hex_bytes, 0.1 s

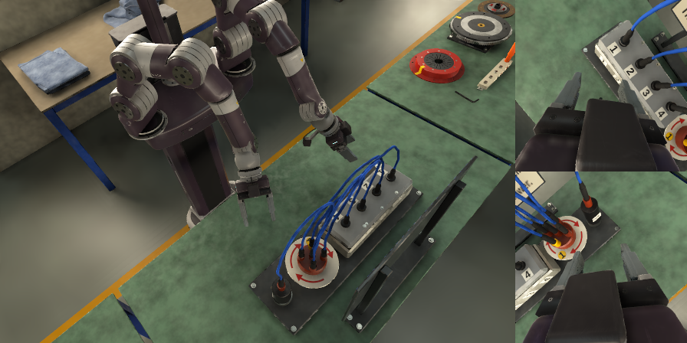R -76 872 460, 12 72 -68, -99 1 -17, 70. L 230 873 705, 59 81 -4, -7 -1 -100, 70. Base. Camera 1066, -8 81 58, 100 9 0

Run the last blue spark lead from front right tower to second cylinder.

7F68038048008008004077FE7FC7FC800800800409800800800
